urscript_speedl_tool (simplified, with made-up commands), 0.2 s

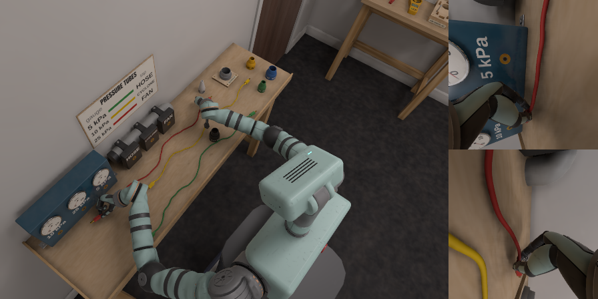R 18 1194 949, 40 71 59, -83 0 56, 0, tips 13 32 105, 14 49 106, 5 37 56. L -360 1193 384, -39 72 -57, 83 0 -56, 0, tips 10 -34 104, 17 -48 105, 5 -36 55. Base. Camera 1214, 8 86 50, 100 -9 0

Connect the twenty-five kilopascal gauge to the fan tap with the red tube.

right: speedl(in_tool([-0.102, -0.006, -0.113, -0.13, -0.06, -0.11]), a=5)
right: rq_move(255)
right: set_thumb([0.000, 0.000, 0.000])
right: set_index([0.000, 0.000, 0.000])
right: set_middle([0.000, 0.000, 0.000])
left: speedl(in_tool([-0.091, 0.020, -0.103, 0.12, -0.07, 0.09]), a=5)
left: rq_move(255)
left: set_thumb([0.004, -0.007, -0.003])
left: set_index([0.004, 0.006, -0.006])
left: set_middle([0.000, -0.003, -0.007])
set_base([0.000, 0.000, 0.00])
